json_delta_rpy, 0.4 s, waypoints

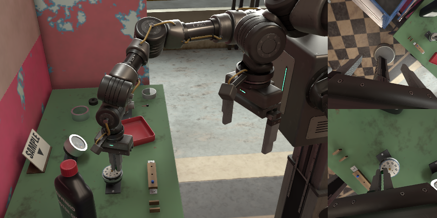R 598 -48 87, 0 0 -100, 90 -44 0, 8. L 330 281 418, 0 0 -100, 34 -94 0, 110. Base. Camera 618 833 862, -17 -82 -54, -98 21 -1

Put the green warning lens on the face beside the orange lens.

{"right": {"position": {"x": 0.6, "y": -0.4, "z": -3.8}, "rotation": {"roll": 0.0, "pitch": -0.2, "yaw": 0.0}}, "left": {"position": {"x": 0.2, "y": -0.4, "z": 0.1}}, "base": {"forward": -0.1, "left": 0.0, "turn_left": 0.0}}
